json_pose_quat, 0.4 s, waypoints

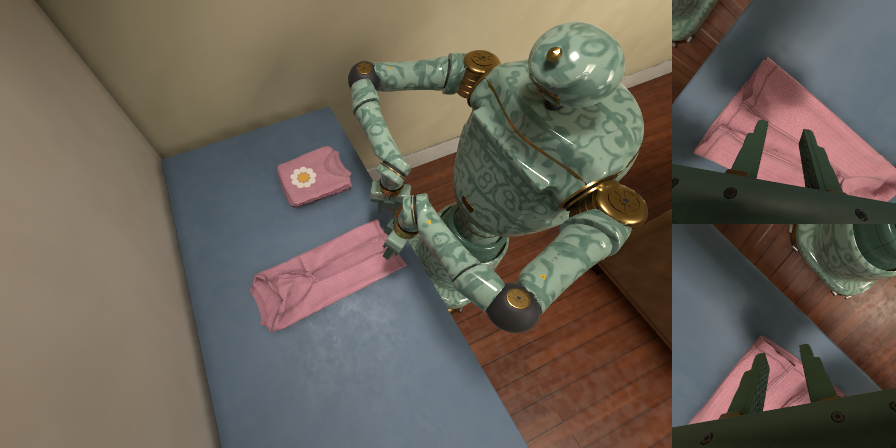R 404 -81 87, -3 4 -100, -83 55 5, 34. L 462 50 96, 21 2 -98, 83 53 18, 34. Base. Camera 734 328 971, -16 -43 -89, -92 38 -2
{"right": {"position": [0.404, -0.081, 0.087], "rotation": [0.003, 0.474, -0.880, -0.026], "gripper": 0.034}, "left": {"position": [0.462, 0.050, 0.096], "rotation": [0.087, 0.481, 0.870, 0.057], "gripper": 0.034}, "base": [0.000, 0.000, 0.000]}

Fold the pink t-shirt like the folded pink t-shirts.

{"right": {"position": [0.422, -0.083, 0.076], "rotation": [-0.025, 0.637, -0.770, 0.018]}, "left": {"position": [0.429, 0.063, 0.079], "rotation": [0.038, 0.588, 0.807, 0.037]}}
